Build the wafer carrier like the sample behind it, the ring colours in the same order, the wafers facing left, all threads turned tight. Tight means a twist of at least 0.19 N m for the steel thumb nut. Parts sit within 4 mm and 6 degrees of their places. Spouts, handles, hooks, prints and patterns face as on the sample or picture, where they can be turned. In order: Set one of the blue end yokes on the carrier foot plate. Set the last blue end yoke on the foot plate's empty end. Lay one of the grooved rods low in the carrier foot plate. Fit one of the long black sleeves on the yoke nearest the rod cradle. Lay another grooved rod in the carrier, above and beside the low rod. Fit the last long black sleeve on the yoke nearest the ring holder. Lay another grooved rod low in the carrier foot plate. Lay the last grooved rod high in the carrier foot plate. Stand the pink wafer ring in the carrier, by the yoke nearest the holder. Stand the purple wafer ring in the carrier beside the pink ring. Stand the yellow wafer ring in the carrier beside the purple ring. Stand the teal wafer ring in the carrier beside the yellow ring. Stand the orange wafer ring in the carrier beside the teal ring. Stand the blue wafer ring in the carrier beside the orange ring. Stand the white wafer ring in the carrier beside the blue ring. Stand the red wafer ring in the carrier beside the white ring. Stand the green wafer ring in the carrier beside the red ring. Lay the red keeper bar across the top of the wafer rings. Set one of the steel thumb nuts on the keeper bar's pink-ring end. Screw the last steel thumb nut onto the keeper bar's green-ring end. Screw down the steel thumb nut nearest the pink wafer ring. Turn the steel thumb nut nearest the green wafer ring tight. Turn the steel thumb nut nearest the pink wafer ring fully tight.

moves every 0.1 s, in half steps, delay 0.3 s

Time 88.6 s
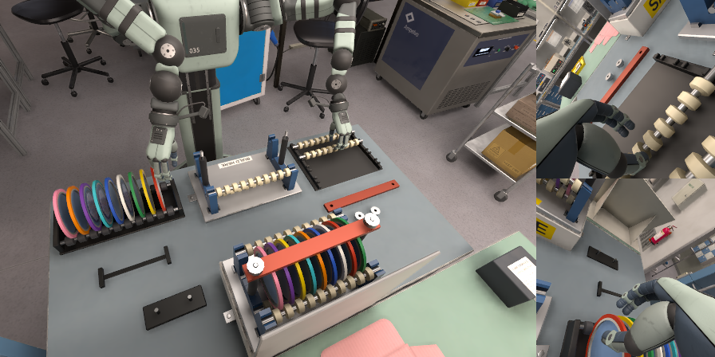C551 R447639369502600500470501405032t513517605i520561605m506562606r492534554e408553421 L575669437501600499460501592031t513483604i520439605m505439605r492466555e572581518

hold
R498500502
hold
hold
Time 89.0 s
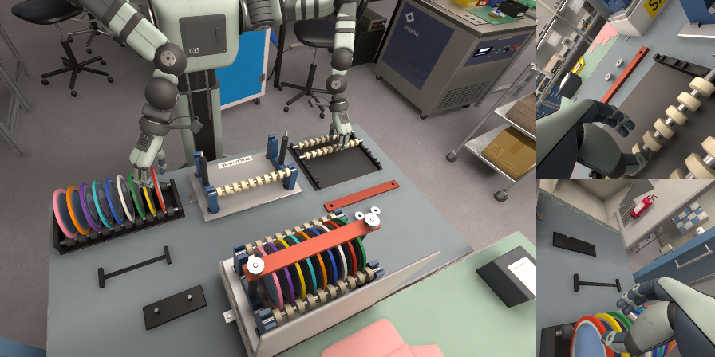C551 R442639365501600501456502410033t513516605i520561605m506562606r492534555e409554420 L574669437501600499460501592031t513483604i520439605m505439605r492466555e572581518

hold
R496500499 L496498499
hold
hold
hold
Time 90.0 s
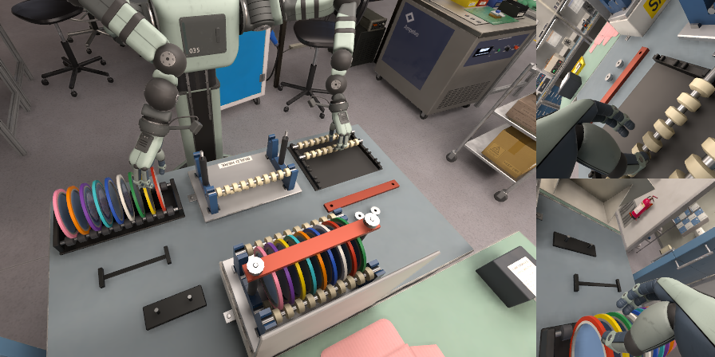C551 R442639365501600501456501410033t513516605i520561605m506562606r492534555e409554420 L574670437501600500460501592031t513483604i520439605m505439605r492466555e572582517

L498518502
L498510502
hold
hold
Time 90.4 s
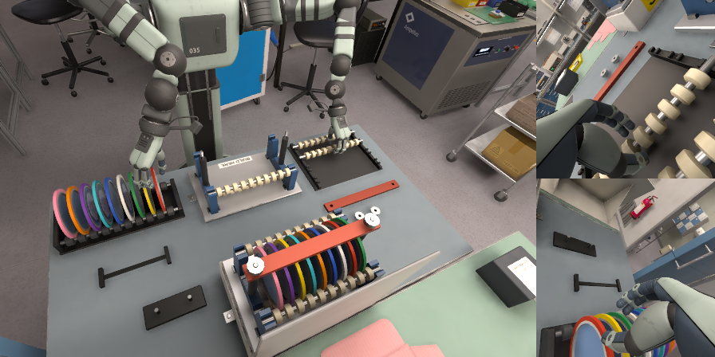C551 R442639365501600501456501410033t513516605i520561605m506562606r492534555e409554420 L574675437500600500460500591031t513483604i520439605m505439605r492466555e573584516

hold
Lt500497500i500503500m500504500
L498500500t500495500i500504500m500505500
Li500504500m500505500
Lt500496500i500504500m500505500
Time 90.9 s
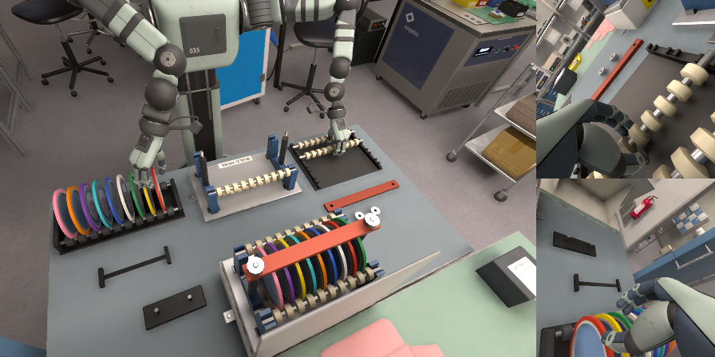C551 R442639365501600501456501410033t513516605i520561605m506562606r492534555e409554420 L574676437500600499460501591028t513481604i520441605m505441605r492466555e573584515

Lt500496500i500504500m500505500
Lt500496500i500504500m500503500
Lt500501500i500504500m500500499
Lt500497499i500501499m500503498
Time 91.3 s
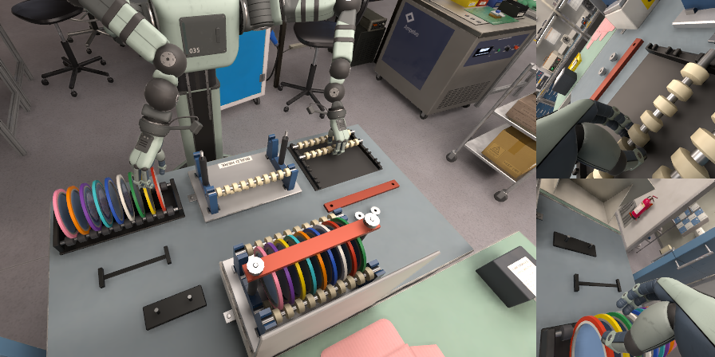C551 R442639365501600501456501410033t513516605i520561605m506562606r492534555e409554420 L575677437500600499460501591019t513477604i520445605m505446606r492466555e573584515

Lt501488496i499504498m500507497r500500498
Lt502481493i498508497m499511496
Lt502480493i498509497m499511496r500500497
Lt501482494
L497496504r500500498
L497494504t501486496i500507498m500509496r500500498
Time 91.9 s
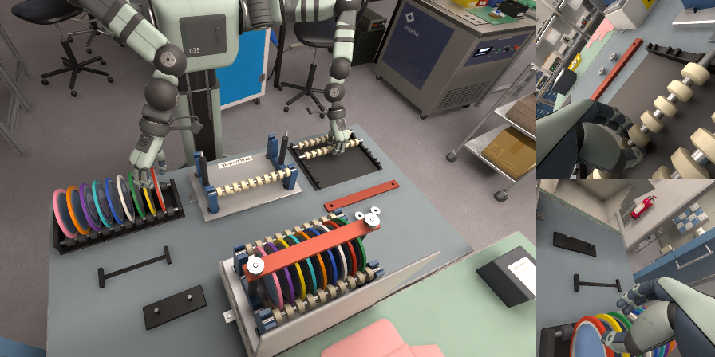C551 R442639365501600501456501410033t513516605i520561605m506562606r492534555e409554420 L575677437500600499460500591014t513474603i519447605m505447605r492466553e573584515

Lr500500498
Lt501484495i499509498m500511496r500500498
Lr500500498
Lt501483494i499509497m499511495r500499498
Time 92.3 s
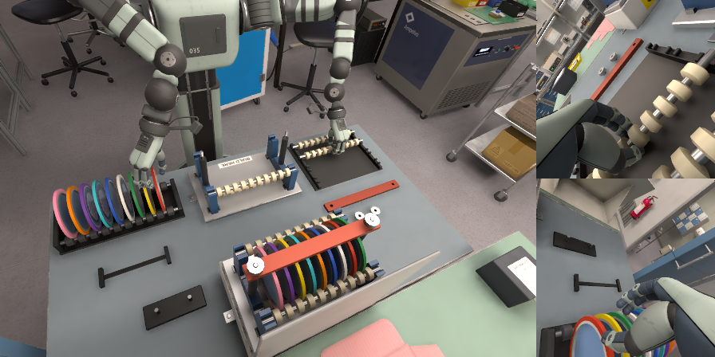C551 R442639365501600501456501410033t513516605i520561605m506562606r492534555e409554420 L575677437500600499460501591014t513474604i520447605m505447605r492466551e573584515

L496486501
L496470501
L490448500
L478428497t502482493r500499499e494474511
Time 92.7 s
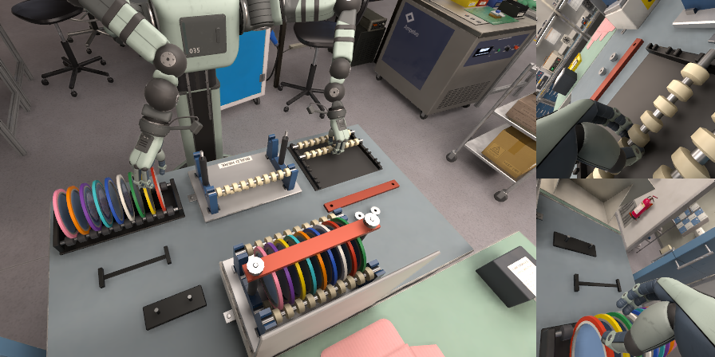C551 R442639365501600501456501410033t513516605i520561605m506562606r492534555e409554420 L575676437500600499460500591014t513473604i520447605m505447605r492465548e573584516

L455418493
L431418489
L409426484
L394438480
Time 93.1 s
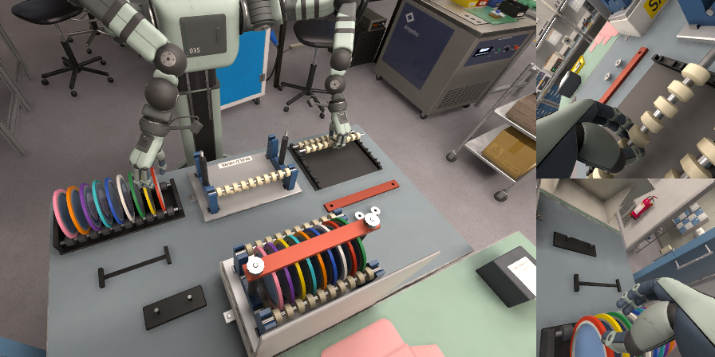C551 R442639365501600501456501410033t513516605i520561605m506562606r492534555e409554420 L572665436500600499459501591013t513473604i520447605m505447605r492465547e571578519

L385452474
L381464471
L379470469e430448402
L377470469
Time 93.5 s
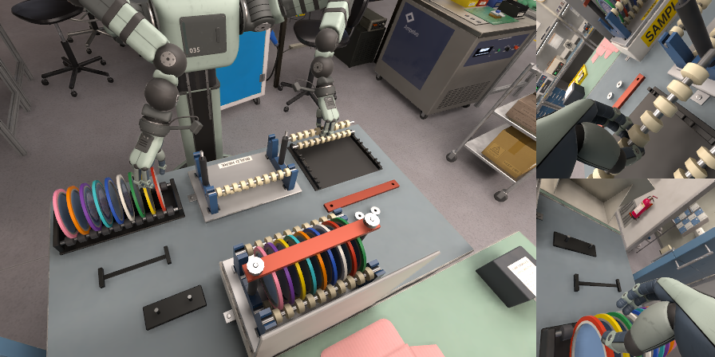C551 R442639365501600501456501410033t513516605i520561605m506562606r492534555e409554420 L552651432500600499460501591013t513473604i520447605m505447605r492464547e564564507

L380472465
L382476462
L386484452
L392490441e406500425
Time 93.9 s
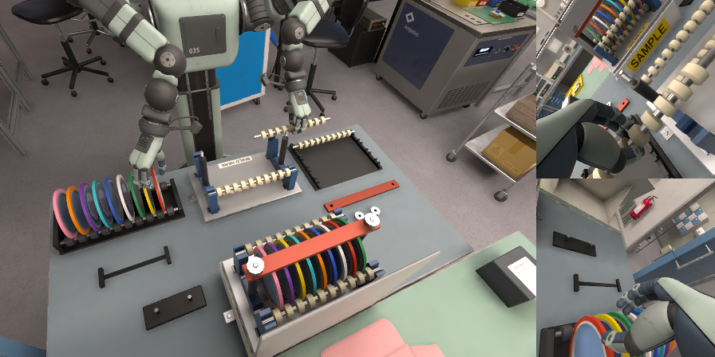C551 R442639364501600501456501410033t513516605i520561605m506562606r492534555e409554420 L527645425500600500460500592013t513473604i520447605m505447605r492464547e547553487

L405506437
L422526441
L444550457
L467574477
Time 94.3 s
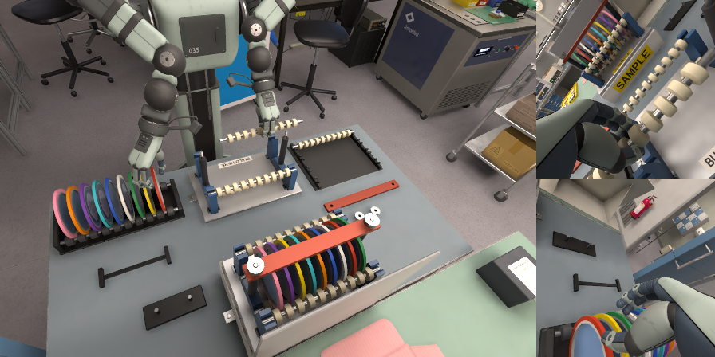C551 R442639364501600501456502410033t513516605i520561605m506562606r492534555e409554420 L501643412500600500459500591013t513473604i520447605m505448605r492464547e526552471

L487580492
L500568500
L503542505
L501518506
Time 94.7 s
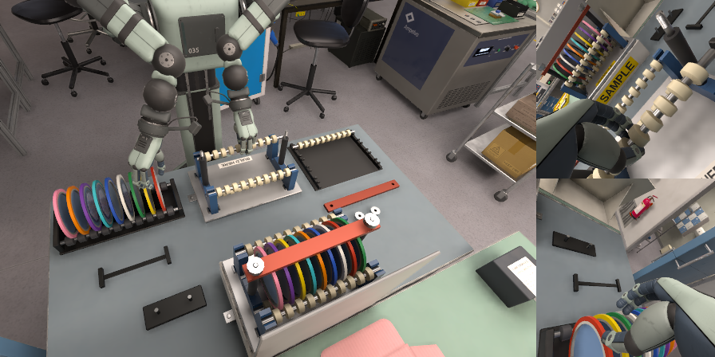C551 R442639364501600501456502410033t513516605i520561605m506562606r492534555e409554420 L492655405500600500459500591013t513473604i520447605m505448605r492464547e517562460

hold
hold
hold
hold
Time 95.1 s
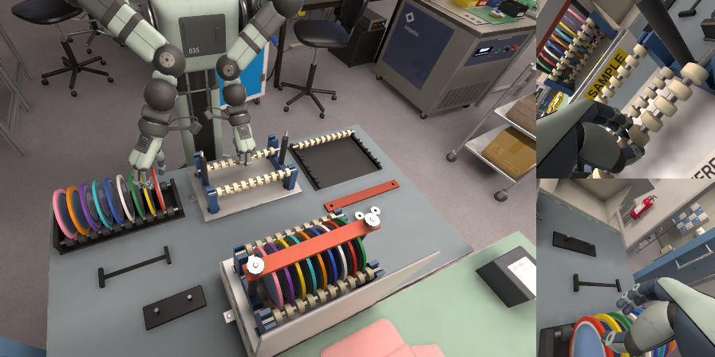C551 R442639364501600501456502410033t513516605i520561605m506562606r492534555e409554420 L492663405500600500460500591013t513473604i520447605m505448605r492464547e516566457

hold
L504498503
L506500503
hold
hold
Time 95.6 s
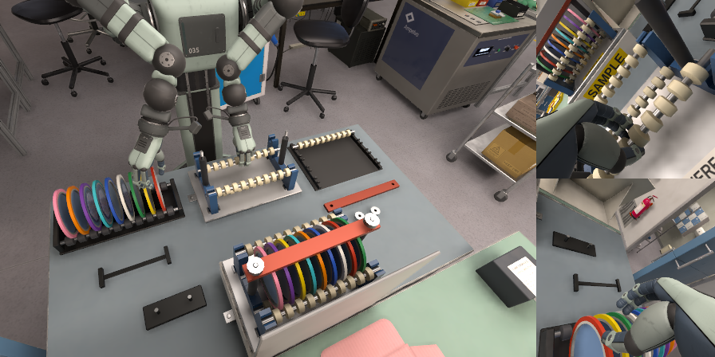C551 R442639364501600501456502410033t513516605i520561605m506562606r492534555e409554420 L492663405500600500460500591013t513473604i520447605m505448605r492464547e517566457

L500496502
hold
L497502504
L497510506
L497516508498502502500
L497520506
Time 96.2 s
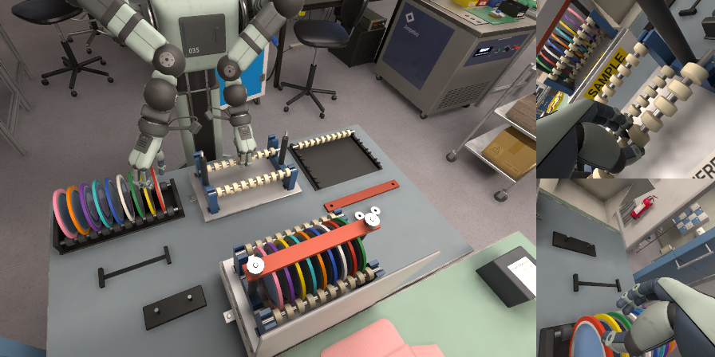C551 R442639364501600501456502410033t513516605i520561605m506562606r492534555e409554420 L493664405500600500460500591013t513473604i520447605m505448605r492464547e517566457

L499524506
L499526504
L499524504
L500520502
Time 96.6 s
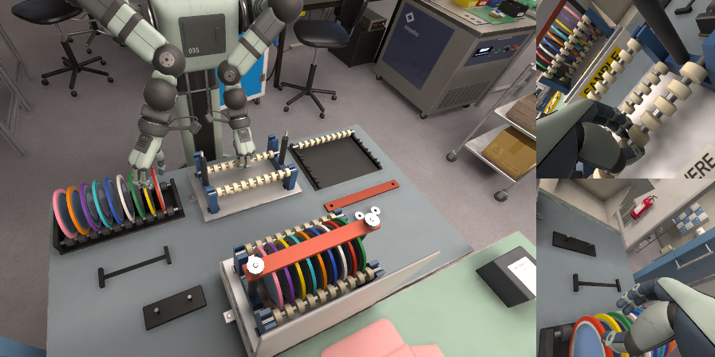C551 R442639364501600501456502410033t513516605i520561605m506562606r492534555e409554420 L492669405499600499460501592013t513473604i520447605m505447605r492464547e516569455

L502510502
hold
hold
L499498504
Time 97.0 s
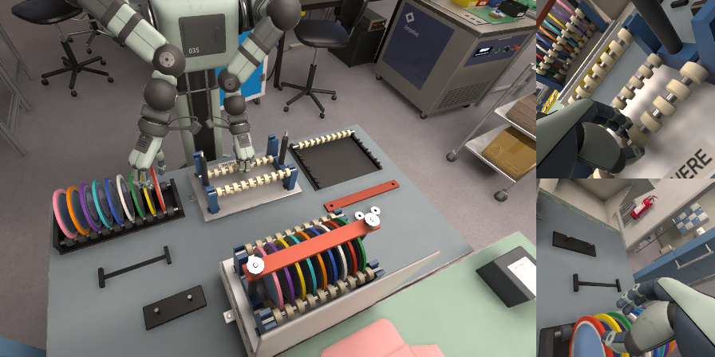C551 R442639364501600501456502410033t513516605i520561605m506562606r492534555e409554420 L492673406499600499460501592013t513473604i520447605m505448605r492464547e516572454

L500500502t501487496i499505499m500507497r500500501
Lt500498499i499498500m500499499r500501504
L502496502t499507501i500493501m500493500r500501504
L503482505t499509501i500492500m500492500r500501505e513494506
L509464507t499509500m500493500r500501505
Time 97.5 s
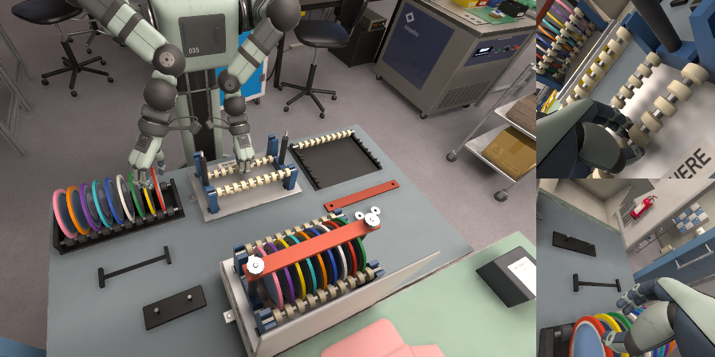C551 R442639364501600501456502410033t513516605i520561605m506562606r492534555e409554420 L492674406499600499460501592015t513474604i520447605m505447605r492465548e516573454

L524448518t500507500m500497500
L542438531t500502500
L562436544t500499500
L579438555
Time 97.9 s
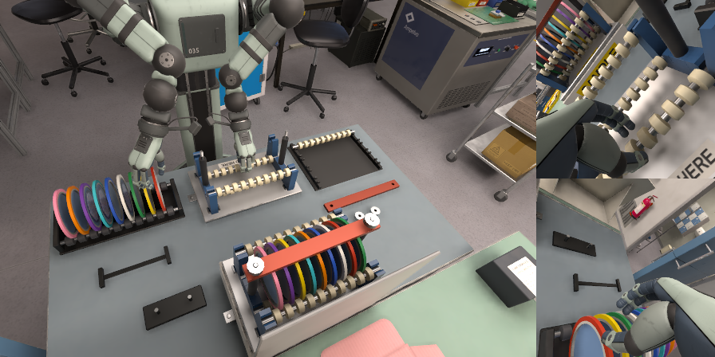C551 R442639364501600501456502410033t513516605i520561605m506562606r492534555e409554420 L494667407499600499460501592032t512483604i520439605m505439605r492466555e519568457

L588440560t500499500
L590442562
L590454560502500498500e586480596
L590470558e586500596
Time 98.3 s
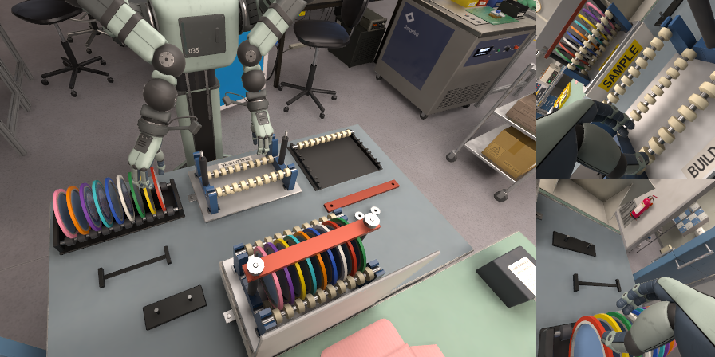C551 R442639364501600501456502410033t513516605i520561605m506562606r492534555e409554420 L512652419499600498460501592032t512483604i520439605m505439605r492466555e534556472

L595496555e587522592
L597518551e585540590
L600534550e581558591
L600544550e572572596
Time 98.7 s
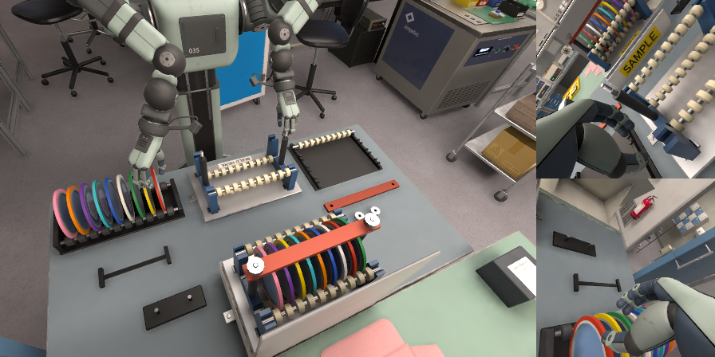C551 R442639365501600501456502410033t513516605i520561605m506562606r492534555e409554420 L532648431500600499460501592031t512483604i520439605m505439605r492466555e552555493

L600548550e559580600
L596548549500500498500e547582602
L588548544e531580586
L575548538e519572572
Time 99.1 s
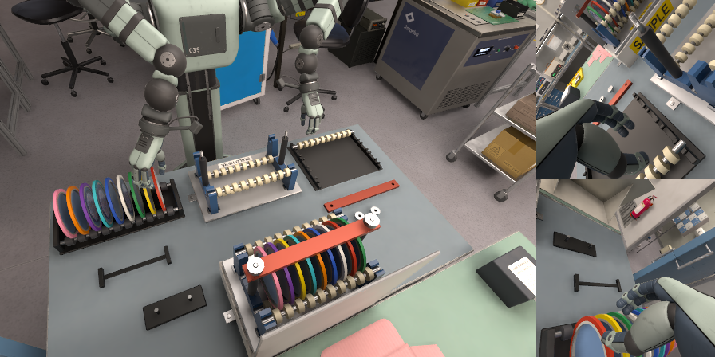C551 R442639365501600501456502410033t513516605i520561605m506562606r492534555e409554420 L551656440499600499460500592031t512483604i520439605m505439605r492466555e568569515

L554542529e509554544
L532532517e505532523
L513516508e502512502
Le501502496
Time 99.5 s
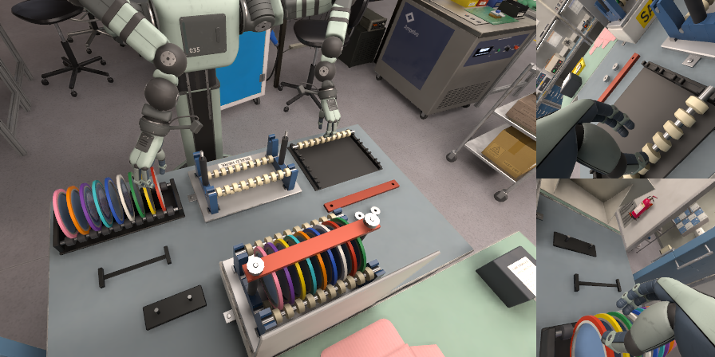C551 R442639365501600501456501410033t513516605i520561605m506562606r492534555e409554420 L567667448500600499460501592031t512483604i520439605m505439605r492466555e572584531

L498498502
hold
hold
hold
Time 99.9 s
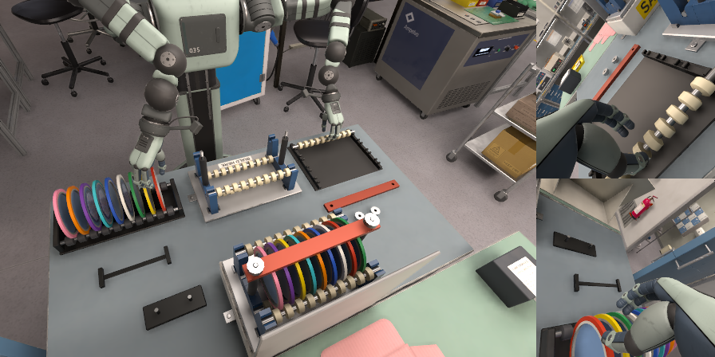C551 R442639365501600501456502410033t513516605i520561605m506562606r492534555e409554420 L569669449500600499460501592031t512483604i520439605m505439605r492466555e572586533

L496498501
L494498501
hold
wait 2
L498506502
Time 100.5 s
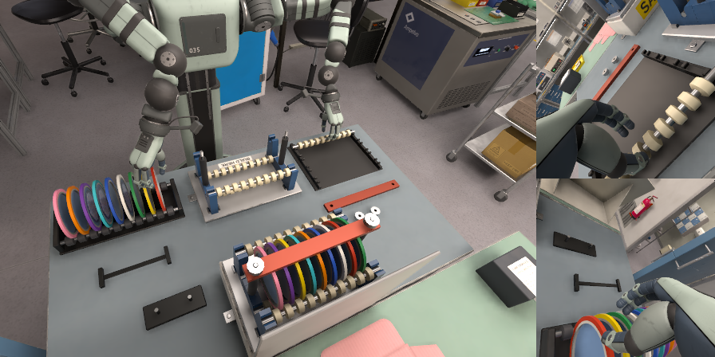C551 R442639365501600501456501410033t513516605i520561605m506562606r492534555e409554420 L569669449500600499460501592031t512483604i520439605m505439605r492466555e572586532

L499514504
L500520502
L498524502
L498522502500498500500
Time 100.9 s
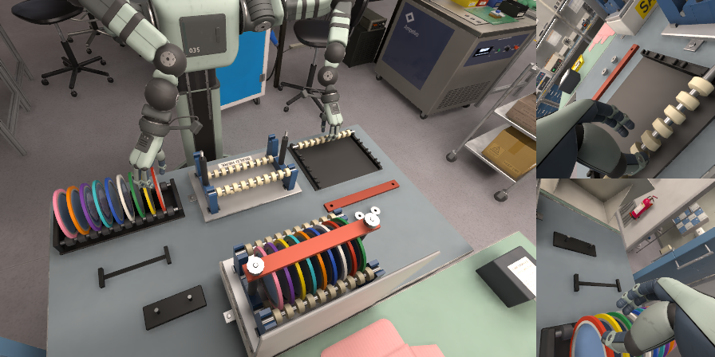C551 R442639365501600501456501410033t513516605i520561605m506562606r492534555e409554420 L569671449500600499460501592031t512483604i520439605m505439605r492466555e573586532

L498518502
L498510502
hold
hold
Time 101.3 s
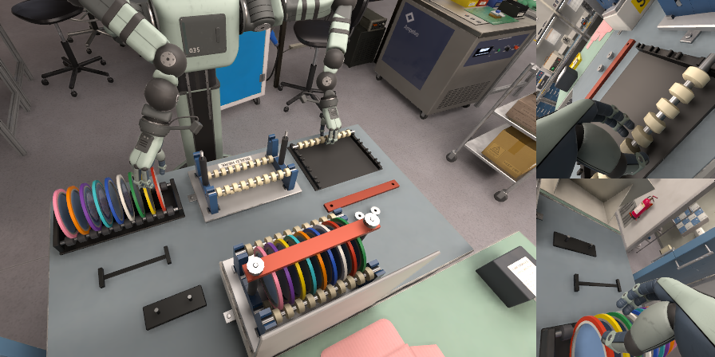C551 R442639365501600501456501410033t513516605i520561605m506562606r492534555e409554420 L569676449500600500459500591031t512483604i520439605m505439605r492466555e573587529

hold
L498498502t500497500i500503500m500503500
L498500502t500495500i500504500m500504500
Li500504500m500505500
Lt500496500i500504500m500505500
Lt500496500i500504500m500505500
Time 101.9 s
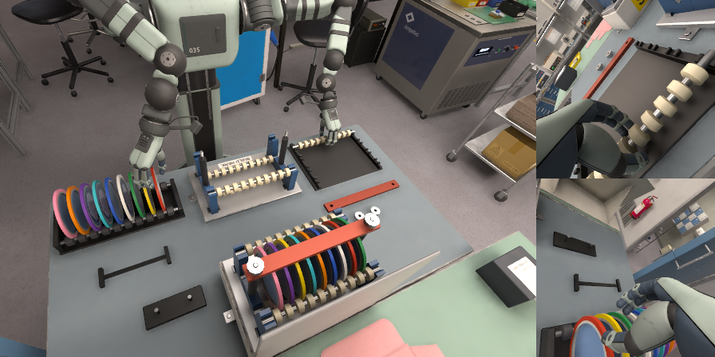C551 R442639365501600501456501410033t513516605i520561605m506562606r492534555e409554420 L569677449500600500459501591029t513481604i520440605m505440605r492466555e573587529

Lt500496500i500504500m501500500
Lt500496500i500504500m500499500
Lt500497499i500501500m500503499
Lt501489497i499505499m499507498r500500499
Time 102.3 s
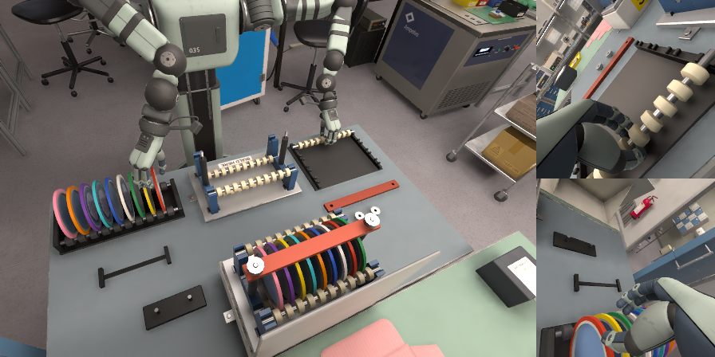C551 R442639365501600501456501410033t513516605i520561605m506562606r492534555e409554420 L569677449500600500459501591019t513476605i520445605m506445605r492466555e573587529

Lt502482494i498509497m499510497r500500497
R492500501500502500500t500503500i500499500m500498500 L498494502t502480493i498510496m500510496
R471500493501510504500t500507500i500495500m500494500 L498480502t501488496i499507497m500507497
R446500484503518507500 L494462499i500506498r500500498
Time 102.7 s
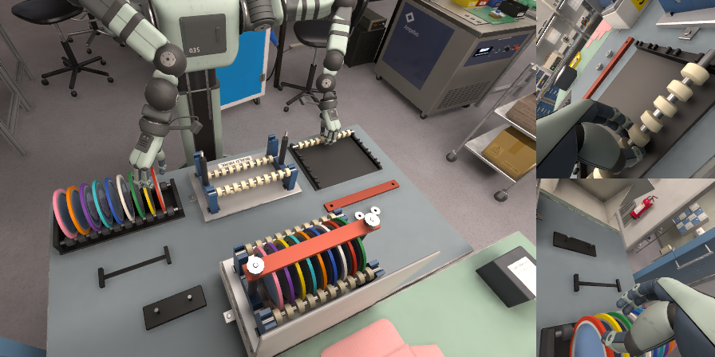C551 R442639365501600501456501410032t513517605i520561605m506562606r492534555e409554420 L569677449500600500459500591015t513474604i519446605m505446605r492466553e573587529

R419502475506528511500t500506500i500495500m500494500e507510493 L483442493r500500498
R397504470508538513500t500505500i500495500m500495500e515512492 L470428487t501487495r500500498
R388504466510542516500t500502499i500497500m500498499e520520489 L451420476t501485495i499507498m500507497r500500498
R384504464512542516500t500506499i500498500m500497499e523528485 L434420468t501483494i499508498m500508497r500500498
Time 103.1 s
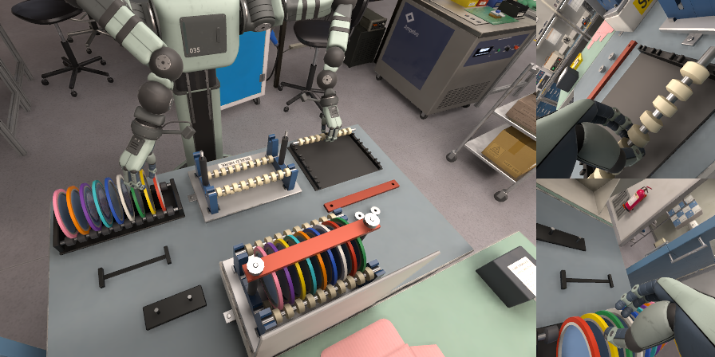C551 R432639361496600504445501417020t513523605i520556605m506556606r492534555e409555419 L568670449500600499459501591015t513474604i520447605m505447605r492466551e572585530

R384504464512542514500t500501500i500499500e528540478 L419426463t501482493i498509497m499509496r500499498
R384504466512542512500t500502500m500499500e531554472 L409436460t502481493i498510497m499510496
R391506469512538512500t500506498i499496499m499497499r500500498 L401454458r500499499
R405510473513532510500t500499500i500499500m500500501r500499500 L395470457
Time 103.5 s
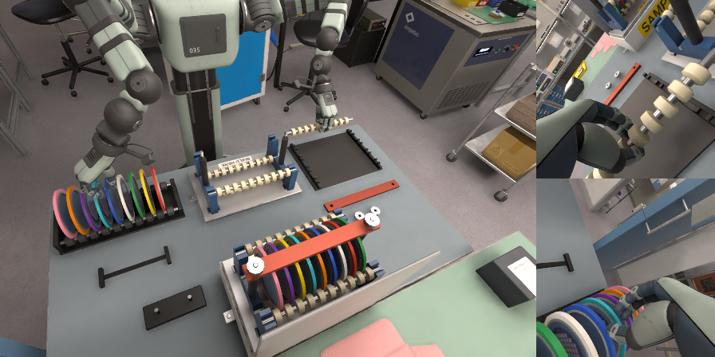C551 R408640353488598515422500438012t513528604i520553605m506552605r492534555e413560416 L555654442500600499460501591014t512474604i520447605m506447605r492466549e568570520

R434514482509524507500r500500501e525582471 L389482459e425448385
R459516490505514505500r500500501e519562483 L385488456r500499499e414462388
R482508497502506502500 L385494458
R493502503 L387498458
